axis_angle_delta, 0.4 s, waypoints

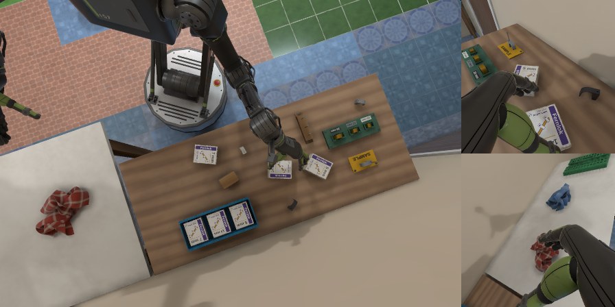R 471 -138 326, 52 69 -50, 74 -66 -14, 96, tips 15 -12 123, 21 106 124, 4 106 125, -13 107 122, -28 104 102. L 360 597 86, 52 11 -85, 27 -96 5, 96, tips 16 8 124, 21 -99 126, 4 -107 125, -12 -108 121, -28 -106 101. Base. Camera 430 421 974, -7 -2 -100, -27 96 0

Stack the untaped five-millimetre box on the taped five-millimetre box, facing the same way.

right position: 0.0 0.1 0.0
left position: -2.0 6.5 2.7; rotation: 0.10 -0.21 -0.97 13.7; gripper: 9.6; thumb: -0.1 0.9 -0.3; index: 0.0 -1.1 -0.5; middle: 0.0 -0.5 -0.2; ring: 0.0 -0.4 -0.3; little: 0.0 -0.3 -0.2
